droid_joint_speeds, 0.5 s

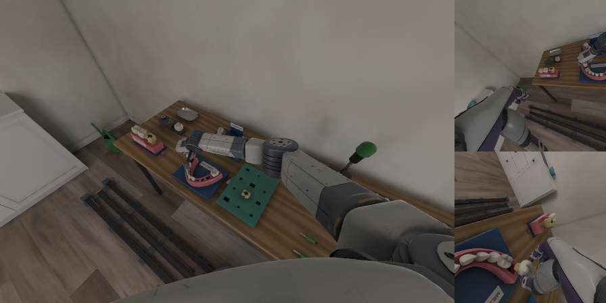R joints 64 2 -88 51 48 -36 -4, 679 76 105, 32 -19 -93, 49 87 -1, 16, tips 15 25 124, 15 68 125, 6 45 63, -11 43 56, -22 42 50. L joints -26 76 69 123 87 -98 20, 372 457 498, 0 0 -100, -100 0 0, 96, tips 15 12 123, 21 -106 124, 4 -106 125, -13 -107 122, -28 -104 102. Torso joints 796. Base. Head -11 50. Camera 126 -15 744, 64 -12 -76, -19 -98 0

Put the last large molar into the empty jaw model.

[-0.04, -0.06, -0.03, -0.13, 0.04, 0.06, -0.13, 1.00, 0.000, 0.000, 0.000, 0.000, 0.000, 0.000, 0.000, 0.000, 0.000, 0.000, 0.000, 0.000, 0.000, 0.000, 0.000, 0.00, 0.00, 0.00, 0.00, 0.00, 0.00, 0.00, 0.00, 0.000, 0.000, 0.000, 0.000, 0.000, 0.000, 0.000, 0.000, 0.000, 0.000, 0.000, 0.000, 0.000, 0.000, 0.000, 0.000, 0.000, 0.000, 0.000, 0.00, 0.00]
